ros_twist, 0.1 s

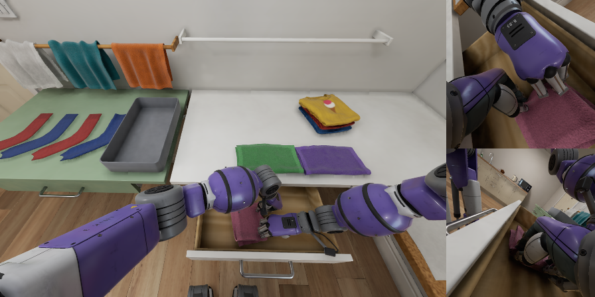R 261 -150 704, 0 37 -93, 1 93 37, 3, tips 15 36 124, 21 54 127, 8 54 127, -13 49 122. L 348 -150 705, 0 37 -93, 0 93 37, 2, tips 17 -35 124, 22 -52 126, 9 -52 126, -13 -47 122. Base. Head 0 52. Camera 140 0 1357, 62 0 -78, 0 -100 0

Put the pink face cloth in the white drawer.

right_twist: {linear: {x: -0.004, y: -0.024, z: 0.003}, angular: {x: 0.00, y: 0.00, z: 0.00}}
right_gripper: {position: 0.000}
right_thumb: {thumb_x: 0.000, thumb_y: 0.000, thumb_z: 0.000}
right_index: {index_x: 0.000, index_y: 0.000, index_z: 0.000}
right_middle: {middle_x: 0.000, middle_y: 0.000, middle_z: 0.000}
right_ring: {ring_x: 0.000, ring_y: 0.000, ring_z: 0.000}
left_twist: {linear: {x: -0.005, y: -0.024, z: -0.002}, angular: {x: 0.00, y: 0.00, z: 0.00}}
left_gripper: {position: 0.000}
left_thumb: {thumb_x: 0.000, thumb_y: 0.000, thumb_z: 0.000}
left_index: {index_x: 0.000, index_y: 0.000, index_z: 0.000}
left_middle: {middle_x: 0.000, middle_y: 0.000, middle_z: 0.000}
left_ring: {ring_x: 0.000, ring_y: 0.000, ring_z: 0.000}
cmd_vel: {linear: {x: 0.000, y: 0.000}, angular: {z: 0.00}}
head: {pan: 0.00, tilt: 0.00}
